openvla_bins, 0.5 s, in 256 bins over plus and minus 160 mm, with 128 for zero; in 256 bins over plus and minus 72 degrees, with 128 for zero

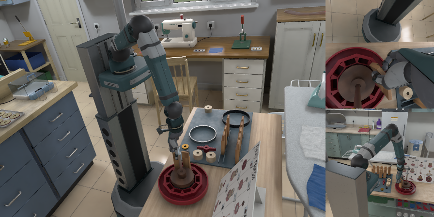R 75 222 1113, 34 94 -7, -22 15 96, 0, tips 27 54 117, 22 66 93, 4 68 100. Base. Camera 1699, -14 -84 -53

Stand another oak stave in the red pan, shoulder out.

128 128 128 128 128 128 44 121 122 129 128 129 127 128 128 128 128 128 128
